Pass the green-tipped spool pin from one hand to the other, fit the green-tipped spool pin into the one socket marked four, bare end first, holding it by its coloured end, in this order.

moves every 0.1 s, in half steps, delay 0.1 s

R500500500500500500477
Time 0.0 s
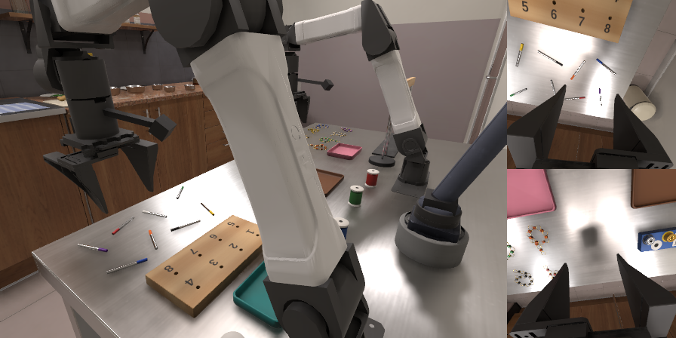C523 R537556464502600498443500418075 L454558342502600499443501418075

R490500490500504502500
R472500472502510508500
R453502451502518512500
R435504433502524514500
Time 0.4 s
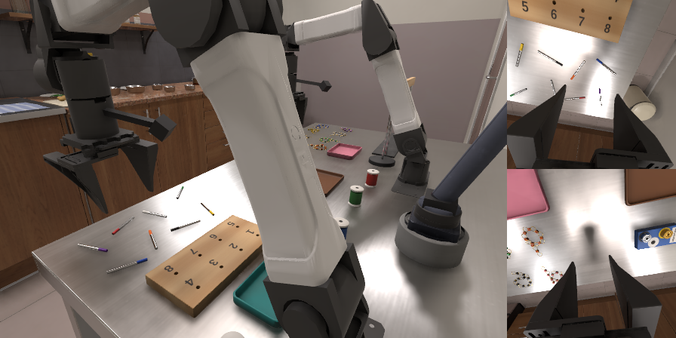C523 R532557460498600499438498422052 L454558342502600499443501418075

R425506425502528516500
R419508421502530518500
R421512419502530516500
R419518419502532514500
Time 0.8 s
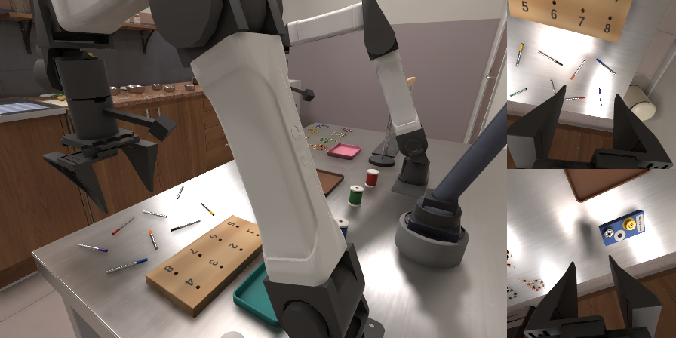C523 R517559445488599502424492436052 L454558342502600499443501418075

R417520419502532514500
R413520421502532516500
R411518423502532518500
R409516421502532518500
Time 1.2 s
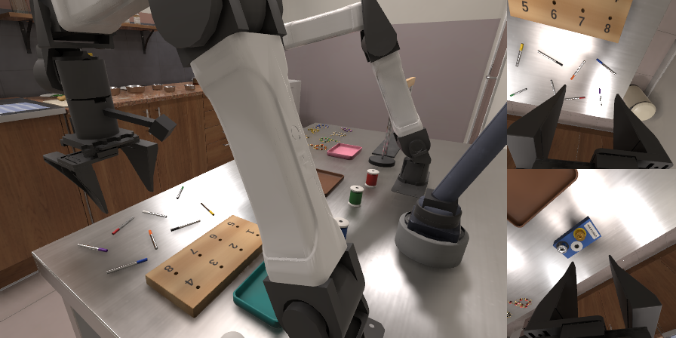C523 R500562429477597506413483454052 L454558342502600499443501418075

R409514421502532516500
R409514421504532516500
R413516421504530518500
R417518421504530516500
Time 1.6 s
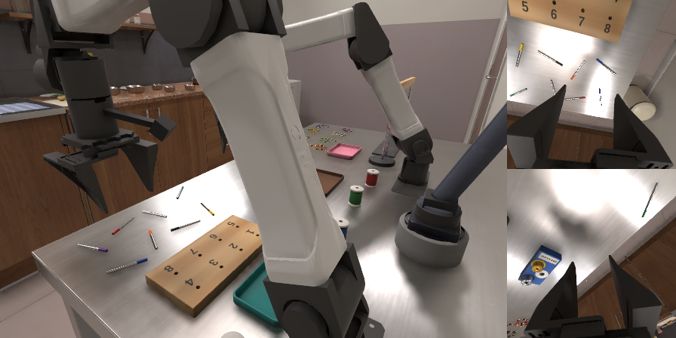C523 R483564414468594514407473473052 L454558342502600499443501418075

R421522425502528514500
R421528429502528512500
R429534437502524508500
R433540445504520506500
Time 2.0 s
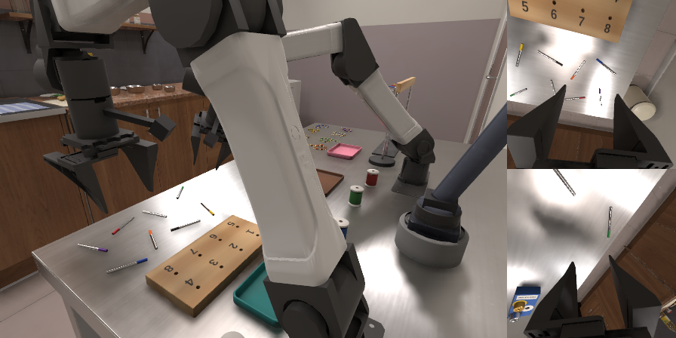C523 R467568400463590521407464491052 L454558342502600499443501418075

R446544459504512504500
R462546476502508500500
R480536486
hold
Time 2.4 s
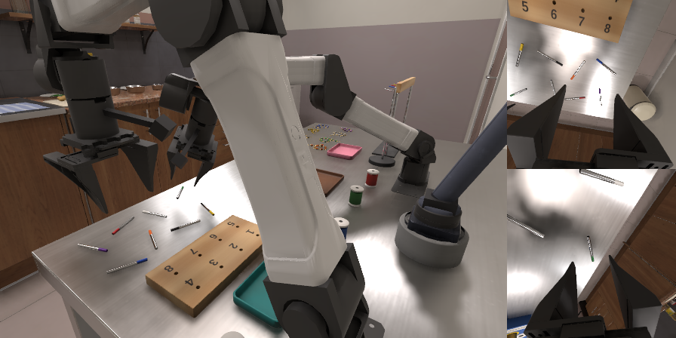C523 R458573394461589524408460496052 L454558342502600499443501418075

hold
hold
R500508502500500500489
R494508504494500500500
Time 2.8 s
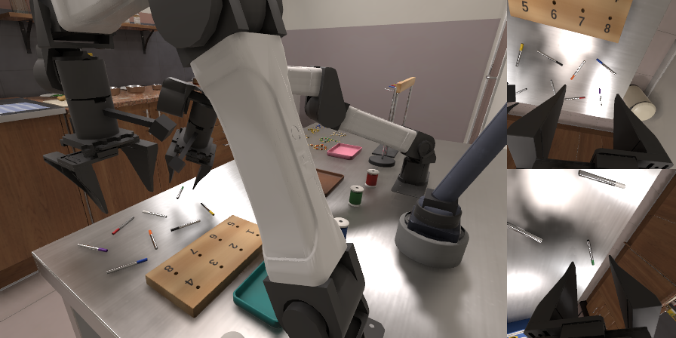C523 R458575395462589524408461497046 L454558342502600499443501418075

R492504504486498502500
R484500508478496504500
R484508510474496502500
R486506508476496502500
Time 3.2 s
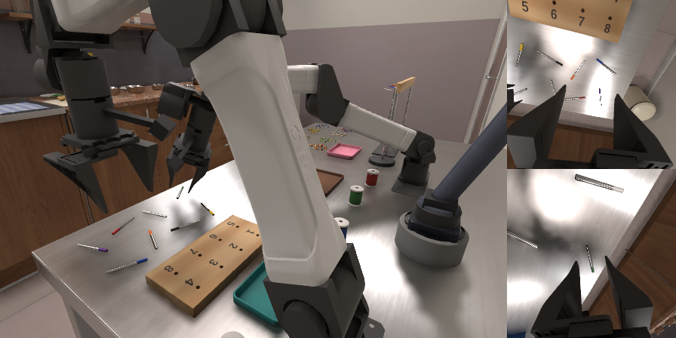C523 R456577395461592512408461500041 L454558342502600499443501418075

R488512506480496500500
R494522504486498498500
R496526502
R500528502
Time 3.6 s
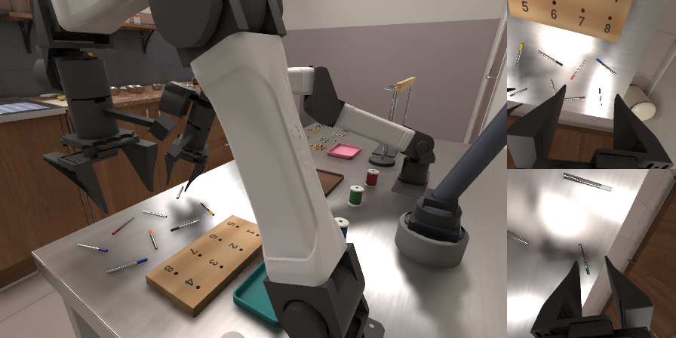C523 R454578396460592502408460502041 L454558342502600499443501418075

R502526502
R502526504498500498500
R504530500
R504534500
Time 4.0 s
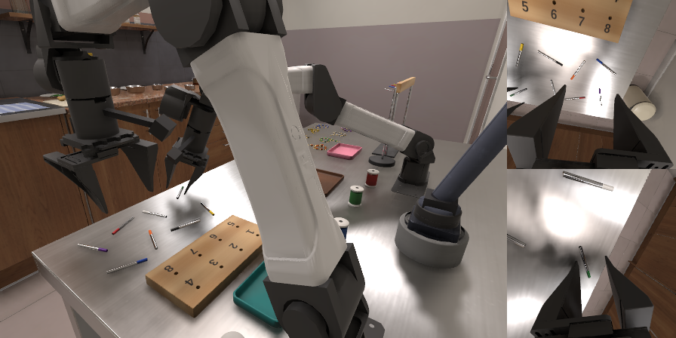C523 R454579396460591501409460502041 L454558342502600499443501418075

R504538504
hold
hold
R506534498498506492500
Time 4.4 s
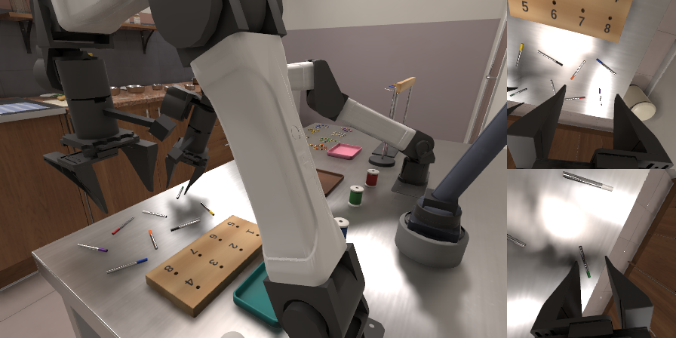C523 R454579396459591501409459503041 L454558342502600499443501418075

R508530494496512490495
R510530496492520486500
R510528496492522486494
R512530494492522486500
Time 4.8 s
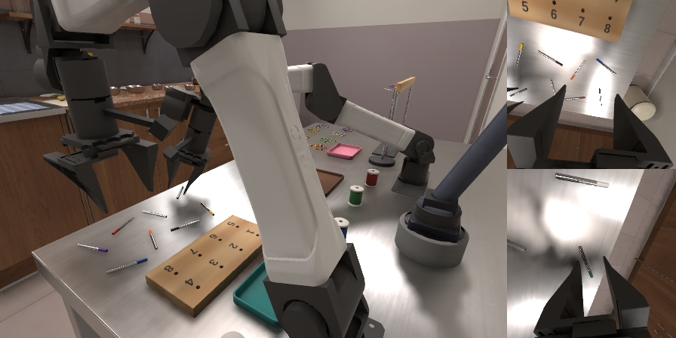C523 R454580395463593501408463515030 L454558342502600499443501418075

R512528492492518486495
R514528492492512488500
R512528492494508490500
hold
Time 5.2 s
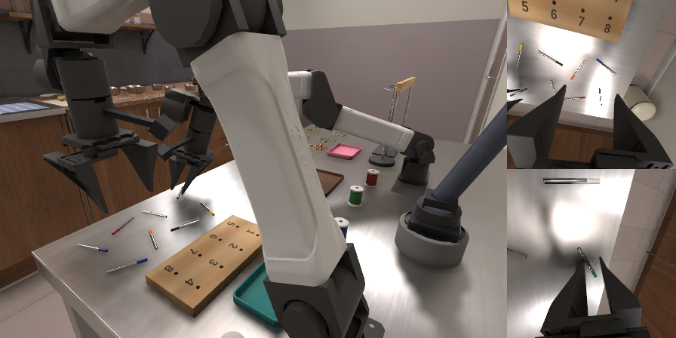C523 R455580396466594501409467526025 L454558342502600499443501418075

hold
R512532490
R514538490498500490486
R514540490
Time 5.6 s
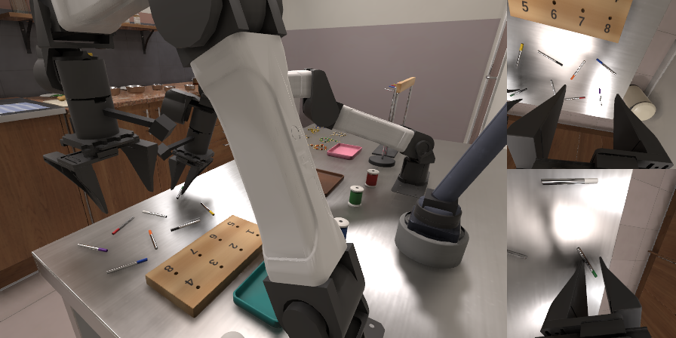C523 R455580396466594501409467527016 L454558342502600499443501418075

R514540492
R512538492498498492489
hold
R514536492
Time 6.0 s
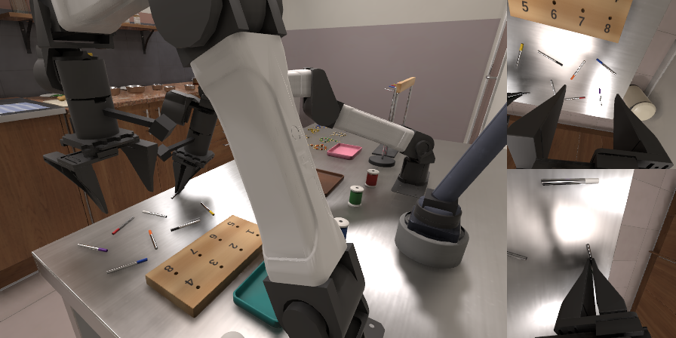C523 R455581395466594500409467527004 L454558342502600499443501418075

hold
hold
R516490492500496498500
R522446492502494506500
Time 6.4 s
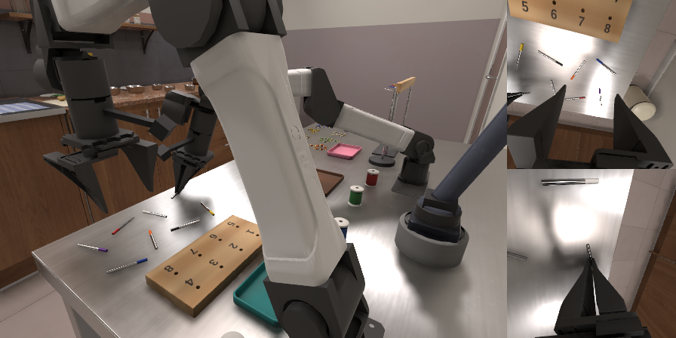C523 R455580395466594500409467527004 L454558342502600499443501418075

R536418488504486512500
R538400484504478524500
R534408482506470532500
R528430482508468532500
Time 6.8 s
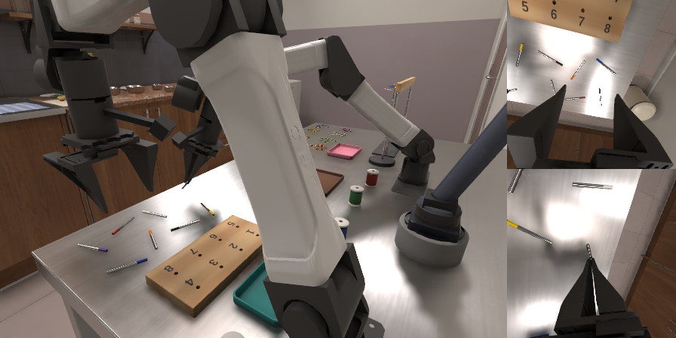C523 R463569393457590498410458514004 L454558342502600499443501418075

R526458480510468530500
R530476480510468526500
R532482478510466524500
R530478478510466526500
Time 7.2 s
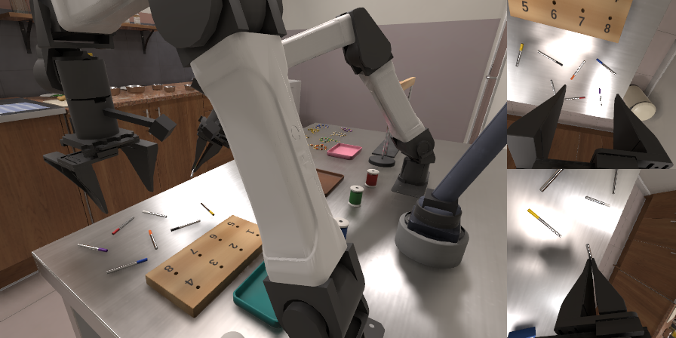C523 R468564390443582493419442491004 L454558342502600499443501418075

R528472476508466528500
R528468476508466528500
R526468476508466528500
R526470476510466528500
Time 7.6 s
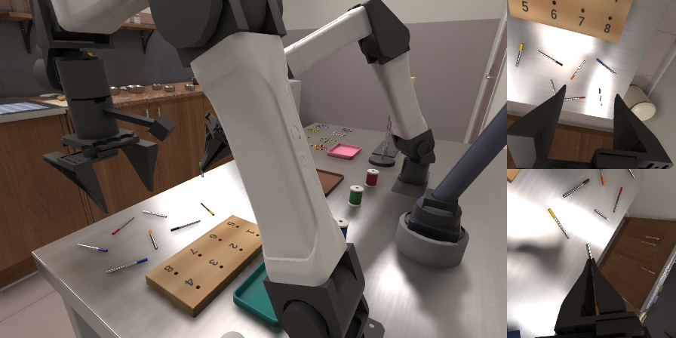C523 R473561387432572484433431471004 L454558342502600499443501418075

R528474476510466528500
R530474476510466528500
R530474476508466528500
R530472476508466528500 L502498500
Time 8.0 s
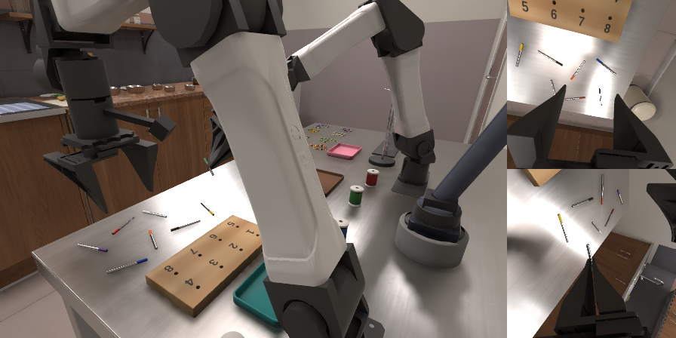C523 R479558383426561473454424453004 L454558342502600499443501418075

R530472476508468528500 L512492504506508500500
R530472476510468528500 L524484506514516500500
R530474476510466530500 L538476510520522502500
R530474478510466530500 L546470513526526502475
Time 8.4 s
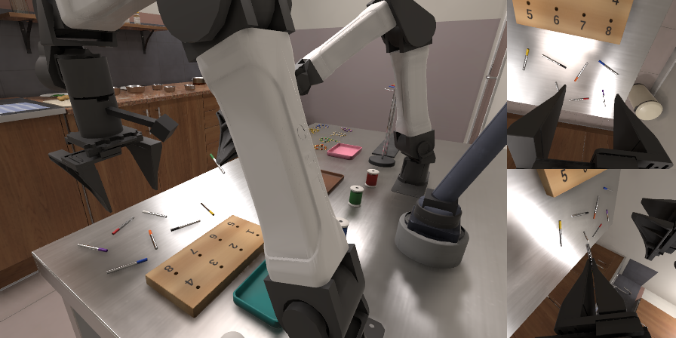C523 R484554379423550460479422441004 L458556343503600506437506423075

R532476478508466528500 L550466515528530500500
R532476478508466528500 L554466513528532500500
R532476476510466528500 L556468513528534500500
R532474478510468528500 L556470513530534498500
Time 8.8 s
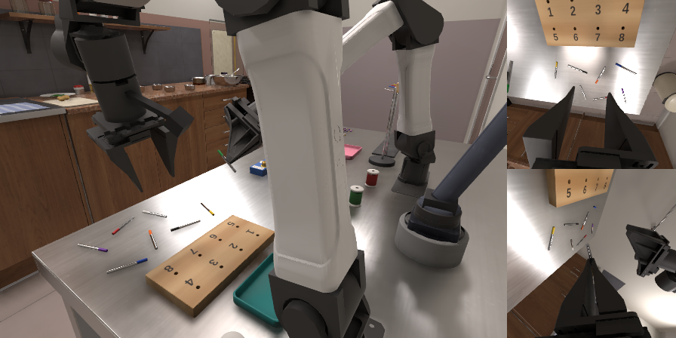C523 R490551375426540446507425435004 L468550345506597524422519440050

R532474480510468528500 L554468513530532498500
R534476478508466528500 L556466511528532498500
R532478478508466528500 L560466511528532498500
R534478478510466528500 L562468509528532498500
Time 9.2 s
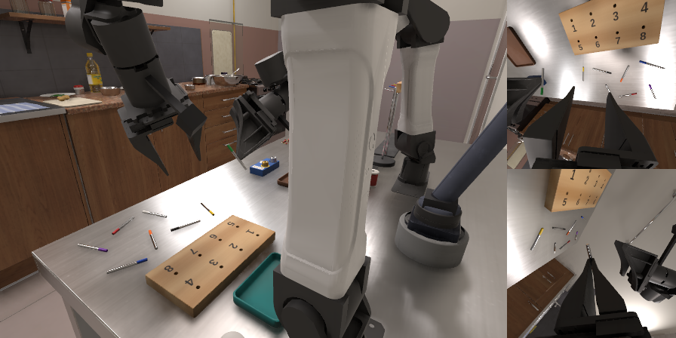C523 R496548371433532433533432435004 L478544348514591540412530463050

R534478478510468528500 L562470509528532498500
R536478478510468528500 L560470509528532498500
R536478478510466526500 L560468509528532496500
R536478478510466524500 L560468509528532496500
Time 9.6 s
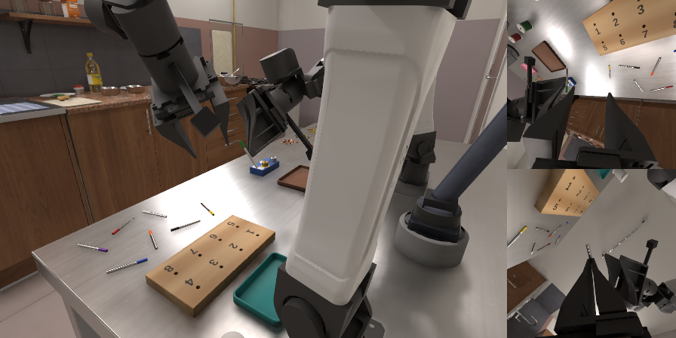C523 R502545368444527422558445440004 L488538350525581552407535489050

R534476478508466524500 L560470509528532498500
R530468478508466528500 L560474509526532498500
R526466480508470528500 L556478515526530498500
R522468482506474524500 L552484521524526500500
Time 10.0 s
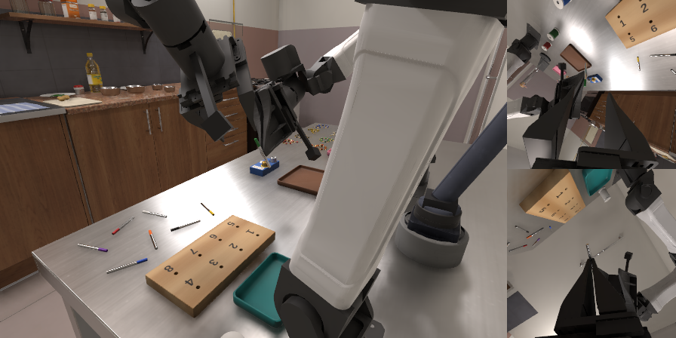C523 R508543364458525413577458451004 L499533352537571560408536515050

R520474484504478520500 L546496523518520500500
R516476488504482516500 L536504520512512500500
R510480492502488512500 L522506512506506498500
L512502506
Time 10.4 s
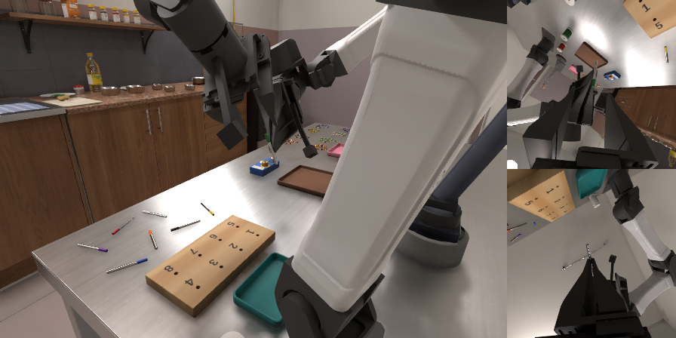C523 R511542362466524409585467459004 L505533356543566562410534526050

hold
hold
L508510508510498500500
L512522518514496500480
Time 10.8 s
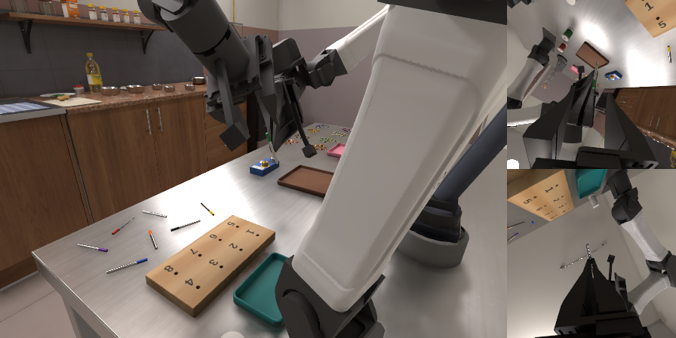C523 R511541362466524409585467459004 L506533357542565564409533526050

L514526524512496498500
L514520528508498500500
L514518526
L512516522500500498500
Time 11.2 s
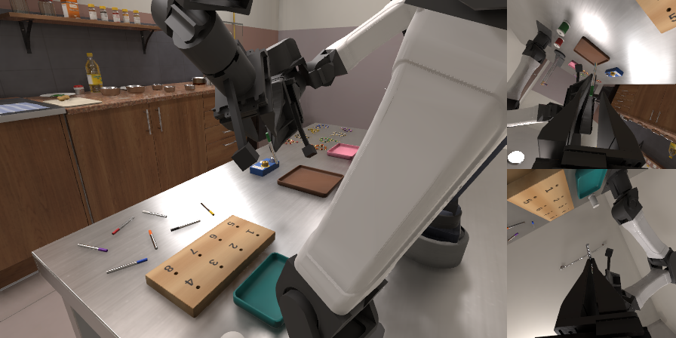C523 R511541362466524409585467459004 L508538362541561568409532526030

L508512514
hold
hold
hold
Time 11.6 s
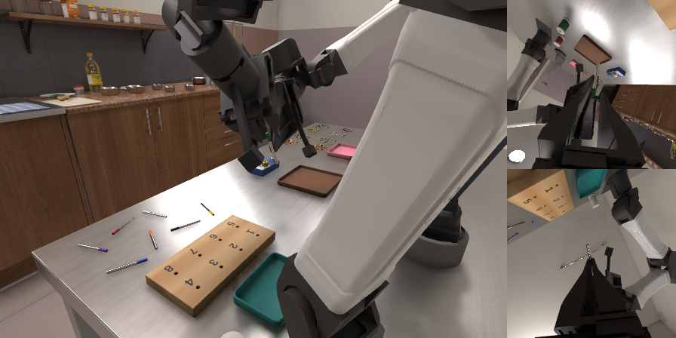C523 R511541362466524409585467459004 L509538364541560568409532526030

L500508500498500500470
hold
hold
hold
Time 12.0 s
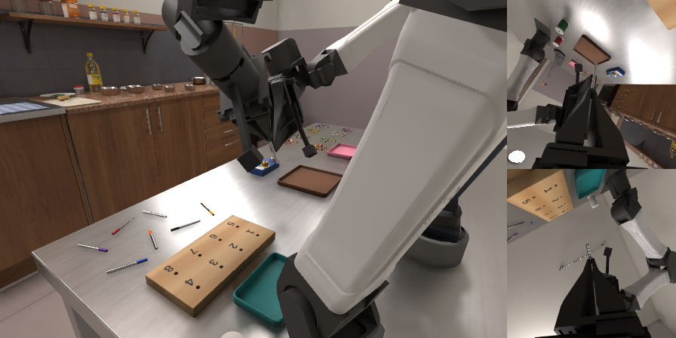C523 R511541362466524409585467460004 L508539364541561568409532526004

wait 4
R502486496500498504518
hold
hold
hold
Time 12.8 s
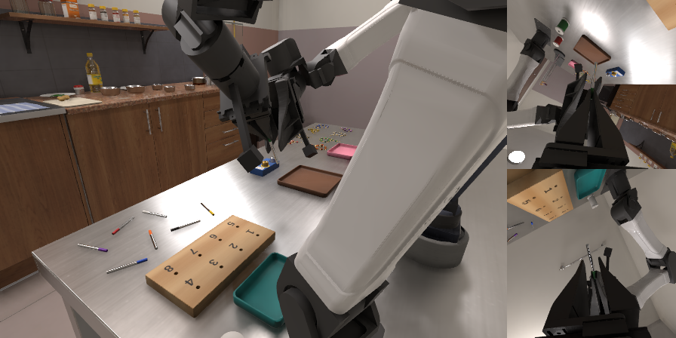C523 R511541362467524409585467460022 L508539364541561568409532526004

R504486506500500504528
R512490522500500500500
R520490536 L498510490496498500500
R523490550 L488512474492496506500
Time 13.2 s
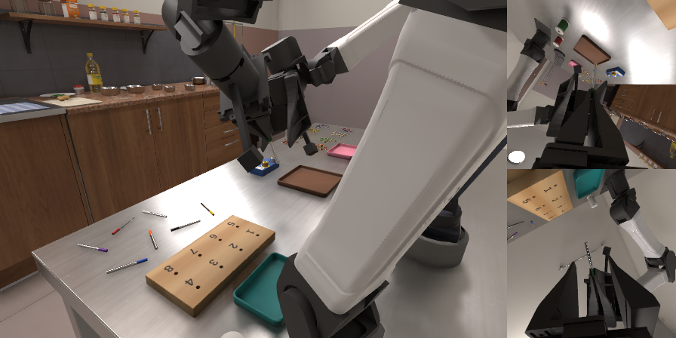C523 R512540366466524409585467460050 L508539363540561568409532526004

R521490548 L477518452486492512500
R520490538 L467522436480488516500
R514492524 L461526426476486518500
L457530419476486518500
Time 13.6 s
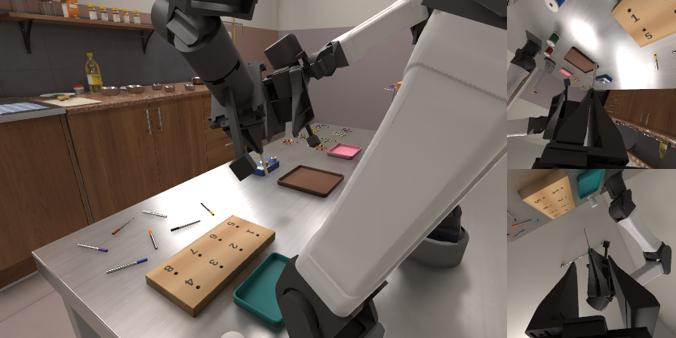C523 R515539373466524409585467460050 L502543353530572562405525516004

R506494504 L455532415474484518500
L455534415474484520500
L455532415474486520500
L457532413472486520500
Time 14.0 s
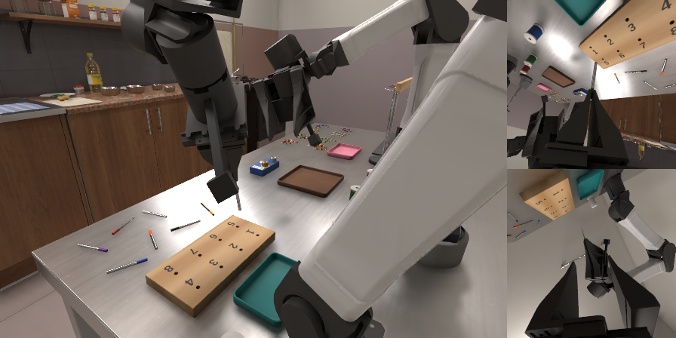C523 R515539374466524409585466459050 L492549337513585551401514502004

L459534421474486518500
L461538434478486518500
L467542456484490514500
L478542480490494508500
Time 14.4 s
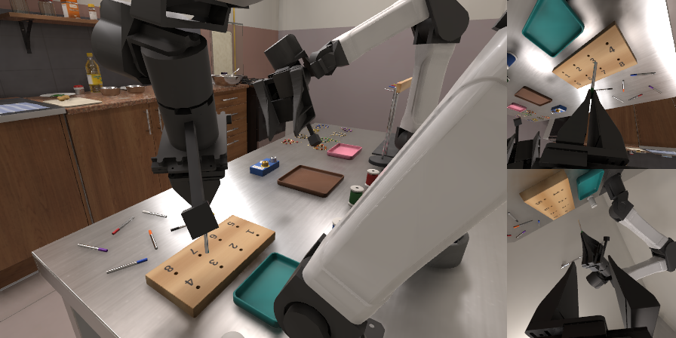C523 R515539374466524409585466459050 L484556324499593538400502492004

L490532496494498502500
L496520498496498500500
hold
hold
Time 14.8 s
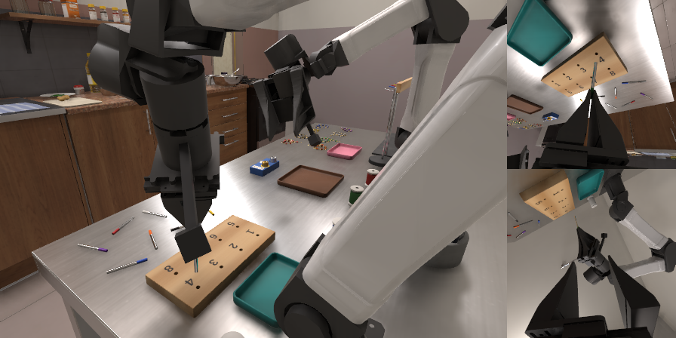C523 R515539374466524409585466459050 L483560324497593536400500491004

hold
L500518500498500498500
L500532502496500498500
L500536502
L500528502496500498500
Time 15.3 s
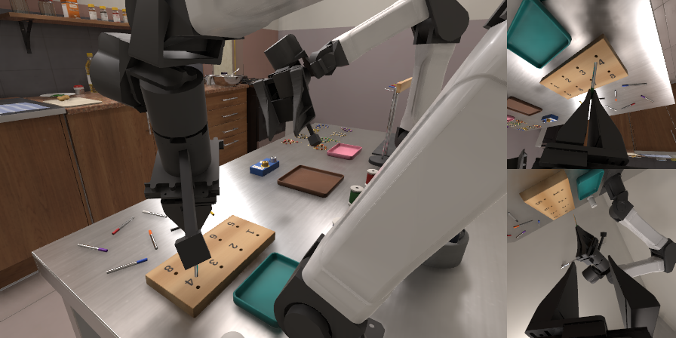C523 R515539374466524409585466459050 L483564324498594535400501491004

L500516500
hold
hold
L502510500
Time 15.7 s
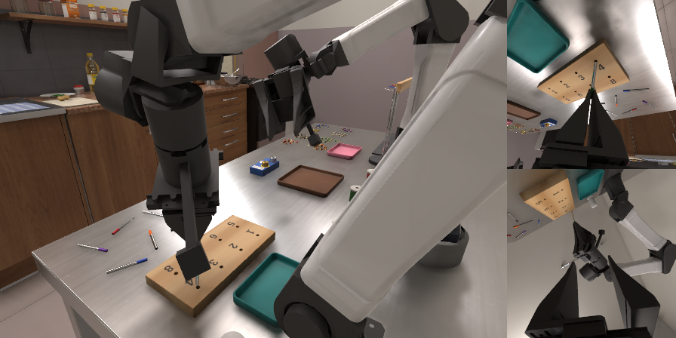C523 R515539374466524409585466459050 L483566324498594534400501491004

L500514500500498500500
L500516502
L500514504
L500510506
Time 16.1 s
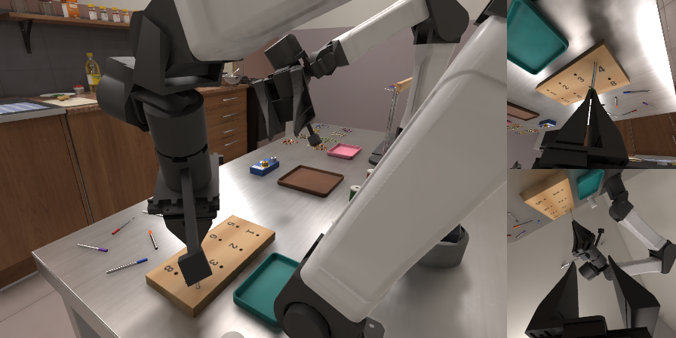C523 R515539374466524409585466459050 L483568325498594534401501490004

L500510508
L500508508
hold
hold
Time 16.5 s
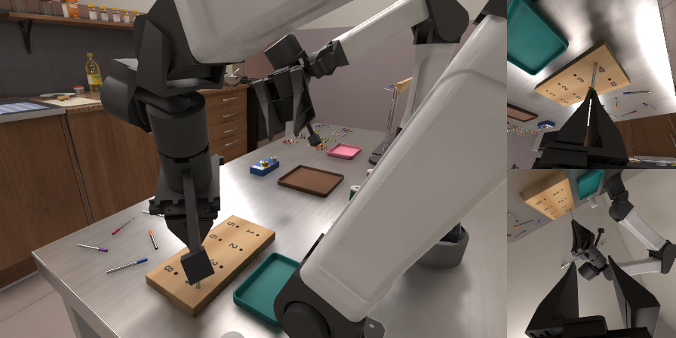C523 R515539374466524409585466459050 L483568325497594533401501489004

L500504502510500502500
L498502496518500504500
L500502494528502504500
L500502492530502504500
L502506490530502502500
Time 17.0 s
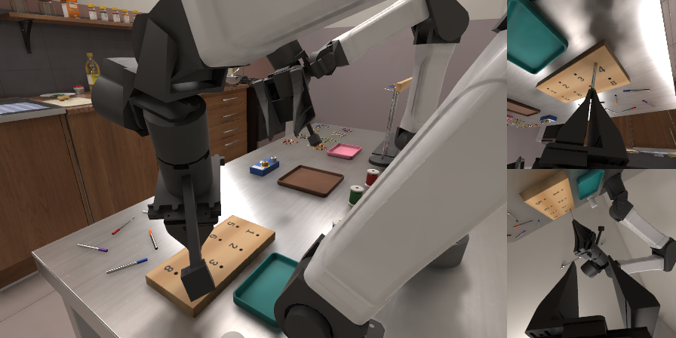C523 R515539374466524409585466459050 L483568323495589544401500489004

L504510486528502500500
L502514488524502502500
L500518490520502504500
L498520490514502504500
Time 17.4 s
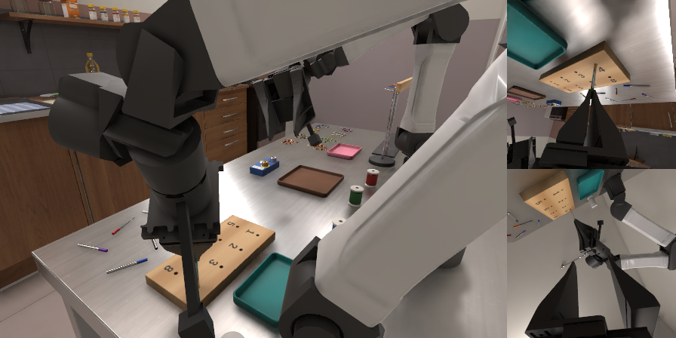C523 R515539374466524409585466459050 L483568321494580560401501489004

L498518492510500502500
L498512492504500502500
L498508494
hold
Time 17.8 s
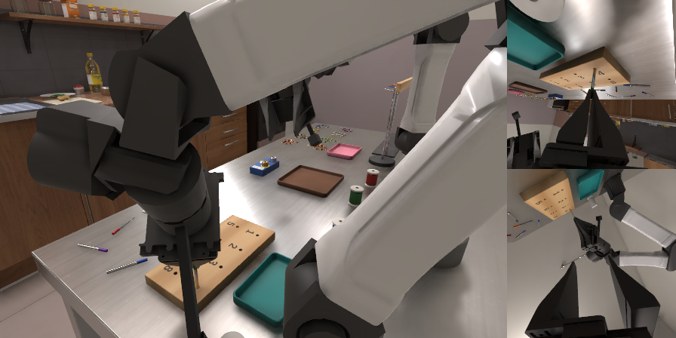C523 R515539374466524409585466459050 L483570321494575566401501490004

hold
L498506498500500502512
L498504500502498502518
hold
hold
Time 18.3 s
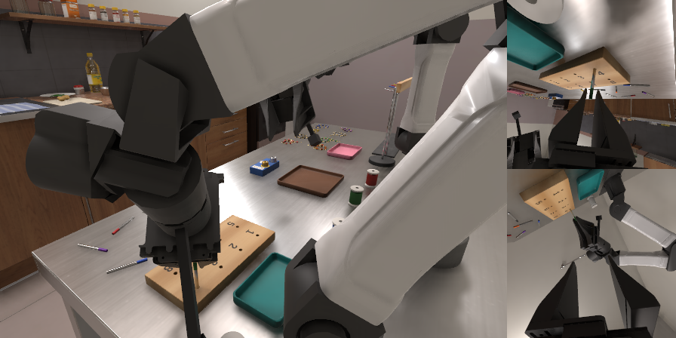C523 R515539374466524409585466459050 L483570321493575566401501489022

hold
L498496498500500502528
L500480496
L500458492
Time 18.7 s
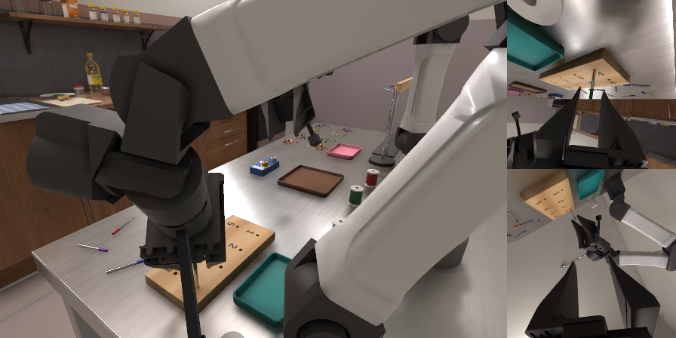C523 R515539374466524409585466459050 L483570321493575566401501489050

L496436486
L496428482
L498430482502500500500
L500438484
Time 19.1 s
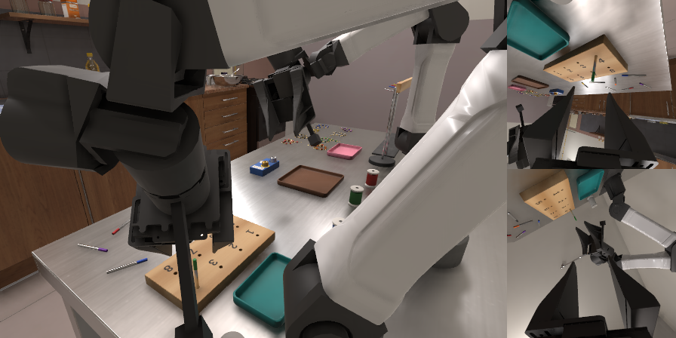C523 R515539374466524409585466459050 L484558318493575566401500489050

L500450488
L500460490
L500476494
hold
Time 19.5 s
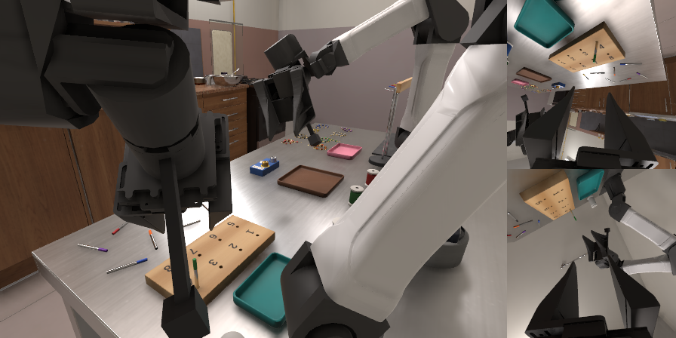C523 R515539374466524409585466459050 L484550315493575566401501489050

hold
hold
hold
hold
